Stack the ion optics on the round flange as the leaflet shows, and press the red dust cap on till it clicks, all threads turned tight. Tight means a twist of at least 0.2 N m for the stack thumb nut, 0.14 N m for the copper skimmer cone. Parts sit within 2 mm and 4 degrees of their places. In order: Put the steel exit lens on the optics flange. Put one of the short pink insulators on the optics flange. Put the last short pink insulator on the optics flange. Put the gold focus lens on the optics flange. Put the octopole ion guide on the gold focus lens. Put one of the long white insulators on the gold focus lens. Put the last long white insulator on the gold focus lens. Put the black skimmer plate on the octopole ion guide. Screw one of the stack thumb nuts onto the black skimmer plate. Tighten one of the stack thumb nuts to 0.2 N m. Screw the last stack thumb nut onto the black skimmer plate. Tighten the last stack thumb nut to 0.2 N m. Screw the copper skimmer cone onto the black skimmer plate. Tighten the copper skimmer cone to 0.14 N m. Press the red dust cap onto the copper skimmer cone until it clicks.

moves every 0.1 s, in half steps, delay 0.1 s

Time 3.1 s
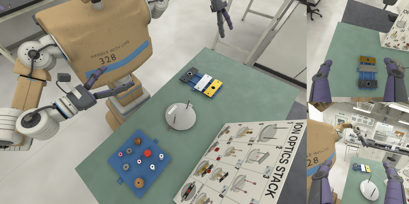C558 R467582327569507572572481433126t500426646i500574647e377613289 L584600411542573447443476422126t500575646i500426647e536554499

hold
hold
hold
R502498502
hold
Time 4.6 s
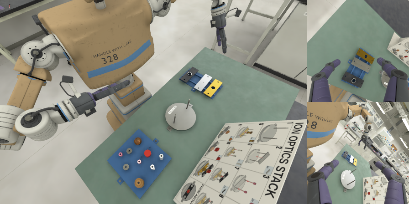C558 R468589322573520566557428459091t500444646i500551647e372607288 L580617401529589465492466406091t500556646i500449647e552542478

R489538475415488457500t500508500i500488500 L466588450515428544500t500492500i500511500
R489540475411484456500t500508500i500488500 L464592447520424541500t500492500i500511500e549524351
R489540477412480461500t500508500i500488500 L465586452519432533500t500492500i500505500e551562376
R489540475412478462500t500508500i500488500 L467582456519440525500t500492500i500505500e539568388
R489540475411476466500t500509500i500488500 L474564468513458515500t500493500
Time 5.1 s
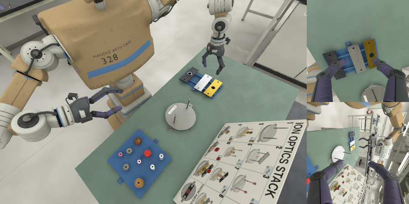C558 R465600315577536553521408532061t500456646i500533647e364602290 L570642388507600493561490421064t500545647i500464647e564542440

R489542475410472470500t500512500i500495500 L482544480507478508500t500500499i500503499
R489542477410468472500t500512500i500495500 L490522492t500491499i500515497
R489540477411466475500t500512500i500496500 L497506497t500495500i500500499
R489542475409464478500t500501500i500497500 Lt500490499i500510498
R489542475410462482500t500508497i500484495 Lt500500501i500493501
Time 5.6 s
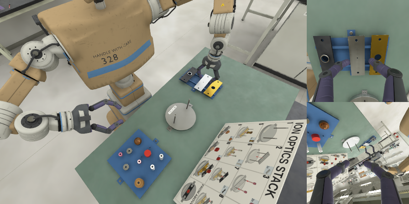C558 R463612307577551537483460590033t500473646i500522647e360598291 L566652383500600501576500435044t500534646i500473645e566549427

R491542476413458485500t500505500i500499500 Lt500502500
R491540476414456490500t500510498i500489496
R491540477414454492500t500501501i500507502 Lt500501500
R489540477413452495500t500499501
R491538477416450498500
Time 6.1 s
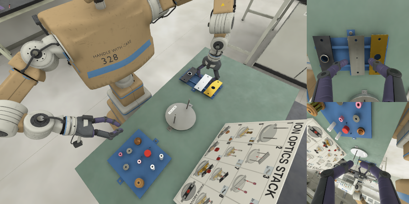C558 R461625300574565520447537576015t500481645i500513644e359597291 L566652382500600500576500435051t500534646i500467646e566549427

R491538477418448503500
R491538477417444507500
R492536480418444509500e512498492
R492536482422442512500e510492492
R492534480421440516500e519492490
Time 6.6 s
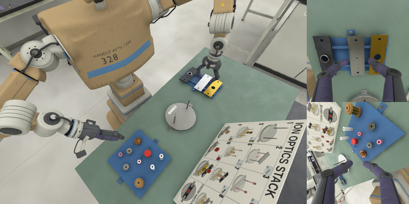C558 R458636293567574502426567501025t500479646i500520646e361598290 L566652382500600500576500435051t500534646i500467646e566549427

R492532482424440520500e523494487
R493530484427440523500e526488485
R494532482431440526500e526490485
R492534480439446526500e521494488
R492532482453458520500
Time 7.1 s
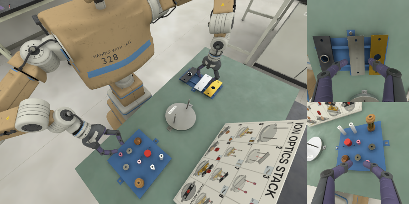C558 R456646287557580483439527425025t500479646i500520646e366595287 L566652382500600500576500435051t500534646i500467646e566549427

R491528484468472514500
R494518490484486507500
hold
hold
hold
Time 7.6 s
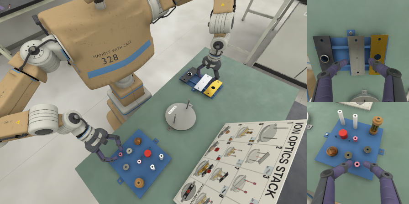C558 R455652283553581475457500410025t500479646i500520646e367596287 L566652382500600500576500435051t500534646i500466646e566549428

hold
hold
R499494504 L499496504
R501494504
hold
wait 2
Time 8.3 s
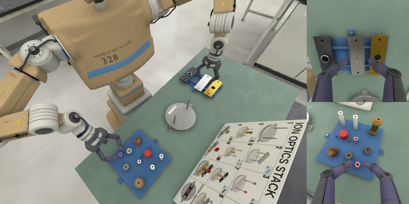C558 R455652283553581475457500410025t500479646i500520646e367596287 L566652383500600500576500435051t500534646i500466646e566549428

L497504503
L495512505
L497520505
L497524503
L497520503
L497514503
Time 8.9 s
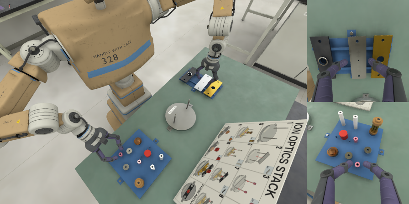C558 R455652283553581475457500410025t500479646i500520646e367596287 L566656383500600500576500435051t500534646i500466646e567552427

hold
L497502505
L495498505
L495498505
L497500503
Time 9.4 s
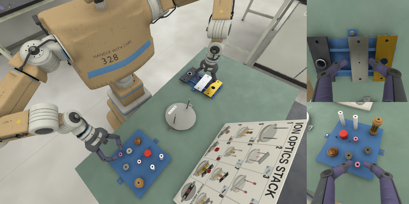C558 R455652283553581475457500410025t500479646i500520646e367596287 L565659384500600500576500435052t500535646i500466646e568553426

L499502504i500505501
L500504502t500497499i500504500
L500504502t500486497i500518496
L498502502t500475493i500531488
Lt500470489i500540481
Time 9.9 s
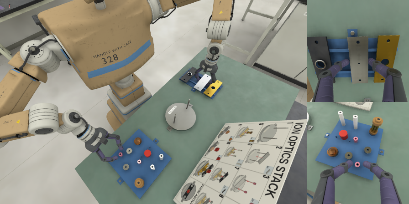C558 R455652283553581475457500410025t500479646i500520646e367596287 L565660384500600500576500435042t500531645i500472646e568554426

hold
Lt500468487i500542479
Lt500476492i500533487
Lt500492498i500512497
Lt500501500i500499500
Lt500503500i500497500
Lt500503500i500497500
hold
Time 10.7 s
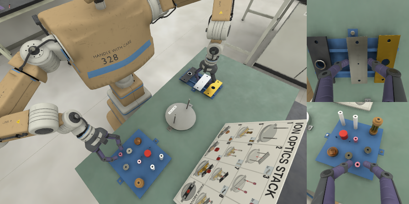C558 R455652283553581475457500410025t500479646i500520646e367596287 L565660384500600500576500435046t500532645i500470646e568554426

L500496502
L500486502i500498500
L500474502i500498501
L500456502t500501501i500498501
L500436502
L498412502i500499500e488466528
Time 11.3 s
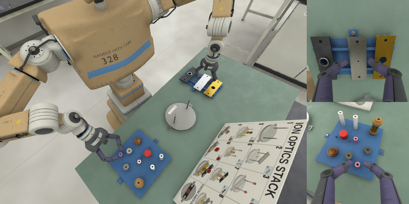C558 R455652283553581475457500410025t500479646i500520646e367596287 L565655384500600500576500435049t500533645i500467646e567551428

L498398502e487468530
L500398502
L500406502
L498432500
L498456500
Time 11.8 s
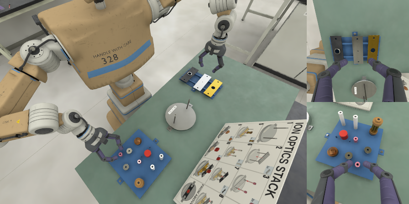C558 R455652283553581475457500410025t500479646i500520646e367596287 L565631384500600499576499435051t500534646i500466646e562540436

L500478502
hold
hold
hold
L500498502500498500500
L505496505
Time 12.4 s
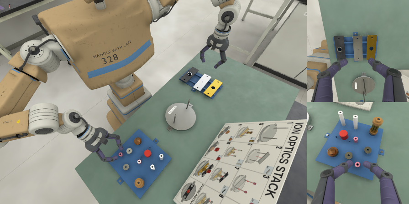C558 R455652283553581475457500410025t500479646i500520646e367596287 L565625384500600500576500435051t500534646i500466646e560537437

L512492513498494498500
L520486521497490497500
L529482529495486495500
L535480536495484495500e494492536
L540480543495480495500e491490543
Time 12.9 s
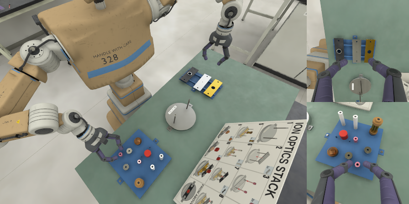C558 R455652283553581475457500410025t500479646i500520646e367596287 L569623388502600498580497440051t500534646i500466646e561537442

L544478552493476494500e491494553
L543480558491474496500e491500561
L539484564490472498500e490504565
L535488567490472500500e487512569
L528496568487472501500e488522573
